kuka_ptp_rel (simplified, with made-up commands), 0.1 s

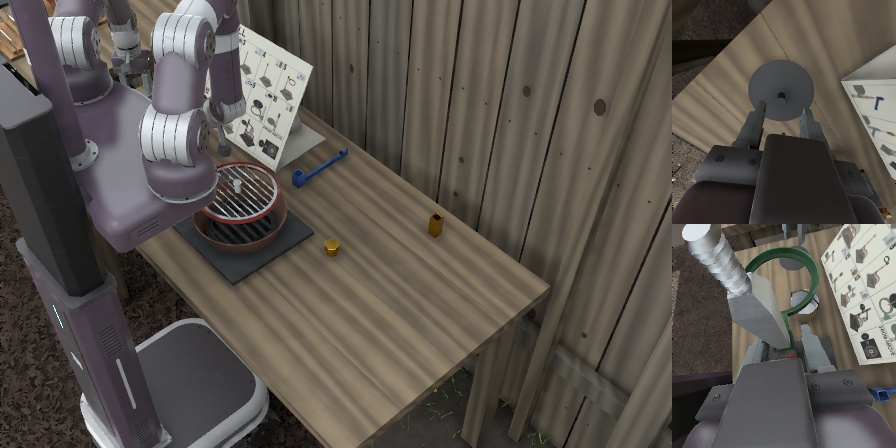R joints -37 39 36 110 -50 -51 -5, 277 139 236, -1 74 -68, 100 0 -1, 48. L joints 51 86 -11 84 1 21 -7, 343 538 80, 0 -1 -100, 70 -72 0, 50. Torso joints 827. Base. Camera -440 -1177 1427, 46 51 -73, 74 -67 0

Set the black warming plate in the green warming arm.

R: PTP_REL {A1 2.81, A2 -1.57, A3 0.25, A4 1.93, A5 -2.26, A6 -0.17, A7 -0.84}
L: PTP_REL {A1 0.07, A2 1.94, A3 0.28, A4 -1.83, A5 -0.04, A6 -0.40, A7 -0.03}
